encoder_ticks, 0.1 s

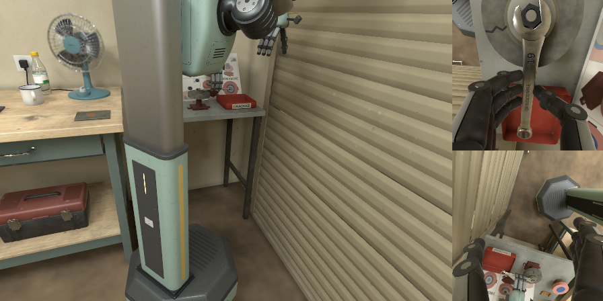R joints -29 142 56 132 -65 39 8, 384 -176 1216, -1 0 -100, -99 16 1, 126, tips 0 -75 145, 23 74 147, 0 74 147, -23 74 147. L joints 99 38 -116 96 -69 7 21, 537 227 962, -3 -3 -100, 59 81 -4, 13, tips 0 17 144, 23 -14 146, 0 -14 146, -23 -14 146. Torso joints 825. Base. Camera -644 -625 1326, 75 47 -46, 56 -83 6
1713,3667,2689,3548,1314,2497,2144,126,0,-75,145,23,74,147,0,74,147,-23,74,147,3173,2485,732,3142,1264,2129,2287,13,0,17,144,23,-14,146,0,-14,146,-23,-14,146,825,0,0,2048

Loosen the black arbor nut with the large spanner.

1713,3667,2689,3548,1314,2497,2144,126,0,-75,145,23,74,147,0,74,147,-23,74,147,3172,2477,733,3130,1263,2133,2282,0,0,2,138,23,-5,143,0,-5,142,-23,-3,142,825,0,0,2048
